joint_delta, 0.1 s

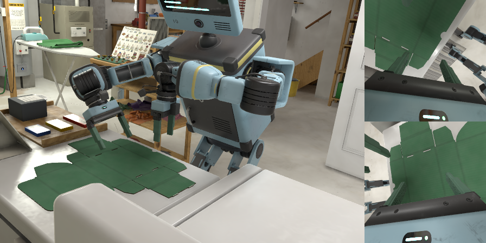R joints 103 22 -67 80 98 -79 -35, 564 -13 81, -10 58 -81, 99 0 -12, 100. L joints 124 27 -88 114 93 -93 11, 433 76 92, 6 2 -100, -97 -24 -6, 80. Torso joints 385. Base. Camera 1234 807 517, -73 -60 -33, -65 76 7

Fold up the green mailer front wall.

R500500500501500500500500 L485480492493479511447500
